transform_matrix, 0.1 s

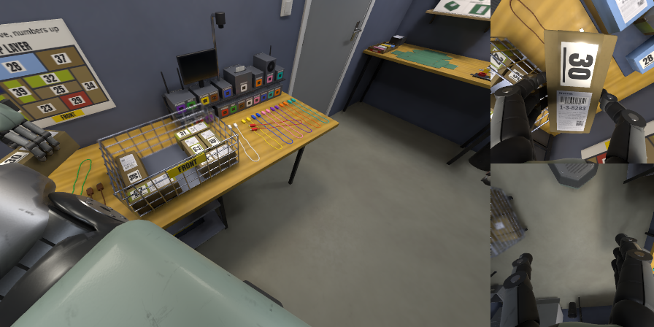R 439 -304 394, 0 0 -100, 48 88 0, 126, tips 0 -75 145, 23 74 147, 0 74 147, -23 74 147. L 147 759 256, 0 1 -100, -35 94 1, 72, tips 0 48 145, 23 -42 146, 0 -42 146, -23 -42 146. Base. Head 29 49. Camera 121 39 615, 58 32 -75, 48 -88 0
right matrix: -0.877 0.480 -0.004 0.439 0.480 0.877 0.002 -0.304 0.004 0.000 -1.000 0.394; gripper: 0.126; thumb: 0.000 -0.075 0.145; index: 0.023 0.074 0.147; middle: 0.000 0.074 0.147; ring: -0.023 0.074 0.147
left matrix: -0.936 -0.352 0.001 0.147 -0.352 0.936 0.006 0.759 -0.003 0.005 -1.000 0.256; gripper: 0.072; thumb: 0.000 0.048 0.145; index: 0.023 -0.042 0.146; middle: 0.000 -0.042 0.146; ring: -0.023 -0.042 0.146
base: 0.000 0.000 0.000
head: 0.500 0.849

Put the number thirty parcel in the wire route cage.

right matrix: -0.877 0.480 -0.004 0.438 0.480 0.877 0.003 -0.304 0.005 0.000 -1.000 0.395
left matrix: -0.974 -0.226 0.009 0.197 -0.226 0.974 0.009 0.742 -0.010 0.006 -1.000 0.258; gripper: 0.057; thumb: 0.000 0.033 0.143; index: 0.023 -0.033 0.146; middle: 0.000 -0.032 0.146; ring: -0.023 -0.034 0.146
